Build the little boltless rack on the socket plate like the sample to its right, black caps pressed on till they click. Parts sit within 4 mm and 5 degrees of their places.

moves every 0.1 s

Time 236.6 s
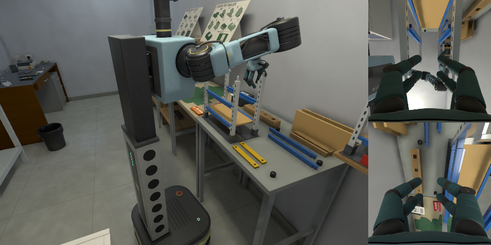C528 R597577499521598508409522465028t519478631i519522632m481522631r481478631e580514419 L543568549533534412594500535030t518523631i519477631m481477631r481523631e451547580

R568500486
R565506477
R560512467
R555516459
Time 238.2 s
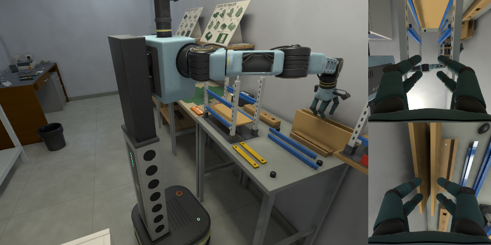C528 R659599449523597509409524467028t519478631i519522632m481522631r481478631e583532403 L544568549533534412594500535030t518523631i519477631m481477631r481523631e450547580

hold
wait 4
R498499500
hold
R498499500 L499500499
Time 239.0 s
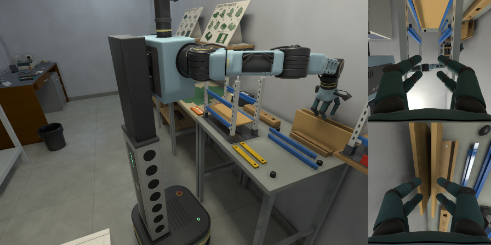C528 R659600449523597508409525467028t519478631i519522632m481522631r481478631e583532403 L544568549532534412594500534030t518523631i519477631m481477631r481523631e451547580

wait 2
R498506500
R498514500
R498520500
R498522499
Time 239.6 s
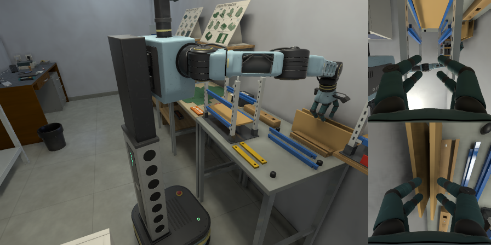C528 R659603449523597508409524467028t519478631i519522632m481522631r481478631e583534404 L544568549533534412594500534030t518523631i519477631m481477631r481523631e451547580

R498521499
R498518499
R498515499
R499512499
